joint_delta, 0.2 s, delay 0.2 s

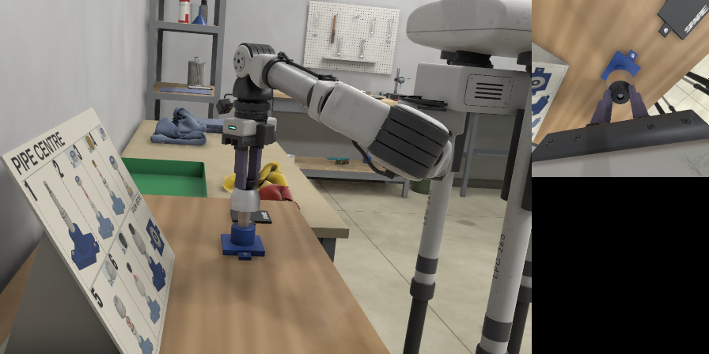R joints -66 98 69 126 -110 -102 159, 596 13 136, -1 1 -100, -68 -73 0, 29. Torso joints 610. Base. Camera 728 1038 386, -16 -96 -23, -99 14 8

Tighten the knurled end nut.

R500499499499499499504521
